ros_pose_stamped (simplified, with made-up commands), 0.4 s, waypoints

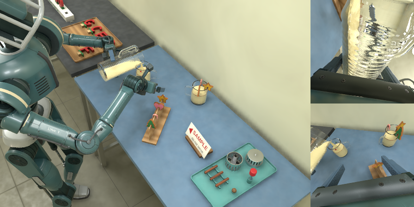R 533 158 171, 31 68 -66, 92 -40 1, 110. L 339 276 168, 32 -95 -3, -5 -4 100, 97. Base. Camera 626 -911 1176, -5 69 -72, 100 7 0
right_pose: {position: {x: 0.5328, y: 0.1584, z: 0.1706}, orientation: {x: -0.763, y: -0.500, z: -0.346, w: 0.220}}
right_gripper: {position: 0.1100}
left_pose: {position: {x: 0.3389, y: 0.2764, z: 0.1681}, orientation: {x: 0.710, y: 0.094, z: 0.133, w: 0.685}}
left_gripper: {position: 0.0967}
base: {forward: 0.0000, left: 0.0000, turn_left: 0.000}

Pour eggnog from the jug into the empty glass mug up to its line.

right_pose: {position: {x: 0.5324, y: 0.1581, z: 0.1709}, orientation: {x: -0.763, y: -0.500, z: -0.346, w: 0.220}}
left_pose: {position: {x: 0.3386, y: 0.2762, z: 0.1697}, orientation: {x: 0.709, y: 0.092, z: 0.135, w: 0.686}}
left_gripper: {position: 0.0867}
base: {forward: -0.0001, left: -0.0001, turn_left: 0.000}
